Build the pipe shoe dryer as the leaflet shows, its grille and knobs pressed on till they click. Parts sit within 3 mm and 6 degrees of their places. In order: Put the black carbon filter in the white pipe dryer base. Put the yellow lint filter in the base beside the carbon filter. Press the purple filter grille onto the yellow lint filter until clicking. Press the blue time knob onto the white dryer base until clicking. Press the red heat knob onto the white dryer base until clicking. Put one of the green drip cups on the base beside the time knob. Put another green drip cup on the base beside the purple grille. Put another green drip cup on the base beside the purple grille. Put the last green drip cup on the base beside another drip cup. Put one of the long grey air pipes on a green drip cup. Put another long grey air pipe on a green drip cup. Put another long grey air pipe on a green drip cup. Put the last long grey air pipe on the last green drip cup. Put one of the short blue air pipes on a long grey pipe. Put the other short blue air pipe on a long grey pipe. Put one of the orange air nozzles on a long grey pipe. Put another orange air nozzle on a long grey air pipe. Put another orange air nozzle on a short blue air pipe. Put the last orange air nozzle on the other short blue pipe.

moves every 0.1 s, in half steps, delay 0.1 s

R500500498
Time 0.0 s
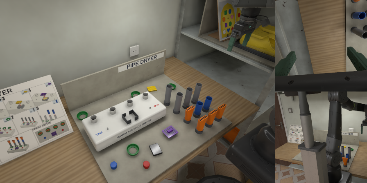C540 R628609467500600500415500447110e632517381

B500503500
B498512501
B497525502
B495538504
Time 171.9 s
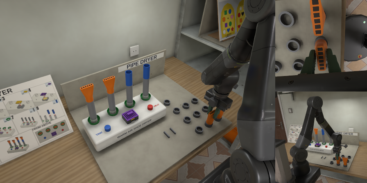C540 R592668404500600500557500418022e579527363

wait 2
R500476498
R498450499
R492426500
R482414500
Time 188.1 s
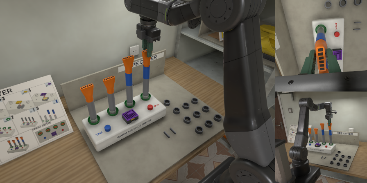C540 R511604437500600499556500417022e552529355

hold
hold
R500498500
hold
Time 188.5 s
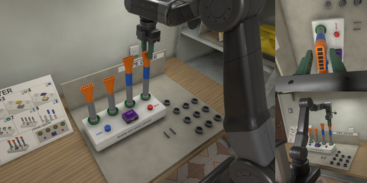C540 R511604437500600499556499417036e551529356

hold
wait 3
R503498497
hold
hold
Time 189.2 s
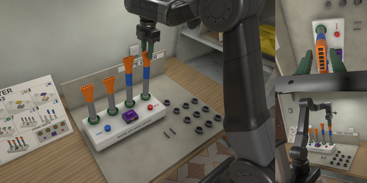C540 R511605437500600499556499417036e551529356

hold
R502476500
R503450497500500500540
R509436487500500500540
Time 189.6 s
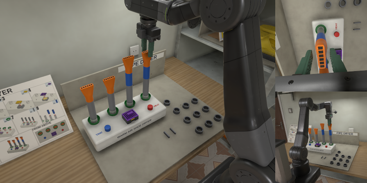C540 R511599437500600499556499417036e552528355

R517434475500500500540
R533446451500500500540
R549462429500500500540
R558478414500500500540
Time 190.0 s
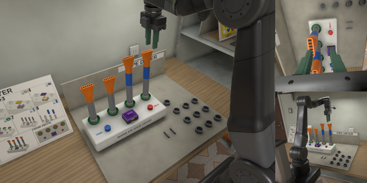C540 R518588427500600499556500417036e559522345

R561490411500500500540
R558498416500500498540
R552498426500500498540
R539498441498500500525
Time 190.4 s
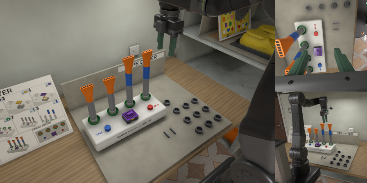C540 R530587409500600500556500417076e572516328

R529500458
R516500480
hold
hold
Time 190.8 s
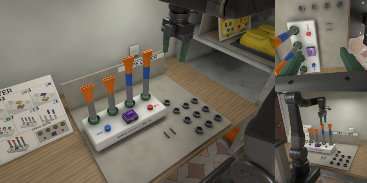C540 R534587404500600499556499417080e575515323

hold
hold
hold
hold
